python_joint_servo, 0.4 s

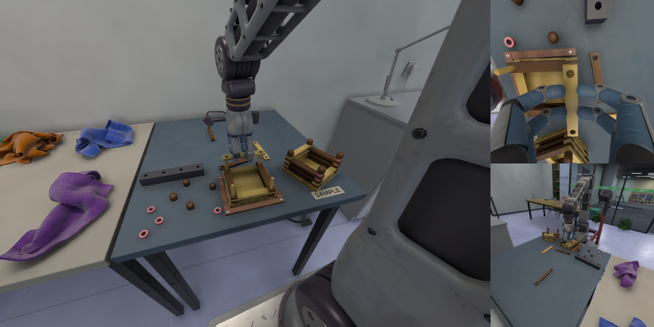R joints -6 2 120 0 58 12, 712 39 81, 0 0 -100, 99 -11 0, 14, tips 18 -16 130, 18 14 129, -18 14 130, -18 -16 130. Torso joints 192. Base. Head -20 39. Camera 330 161 375, 73 -27 -63, -34 -94 0
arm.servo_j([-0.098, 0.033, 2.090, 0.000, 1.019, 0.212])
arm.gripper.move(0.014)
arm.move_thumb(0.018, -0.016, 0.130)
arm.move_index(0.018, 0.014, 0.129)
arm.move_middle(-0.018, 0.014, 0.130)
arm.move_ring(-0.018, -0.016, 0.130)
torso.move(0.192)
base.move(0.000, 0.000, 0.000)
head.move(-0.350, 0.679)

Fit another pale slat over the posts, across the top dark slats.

arm.servo_j([-0.102, 0.036, 2.093, 0.001, 1.013, 0.215])
arm.gripper.move(0.000)
arm.move_thumb(0.018, -0.012, 0.127)
arm.move_index(0.018, 0.007, 0.126)
arm.move_middle(-0.018, 0.005, 0.125)
arm.move_ring(-0.018, -0.006, 0.125)
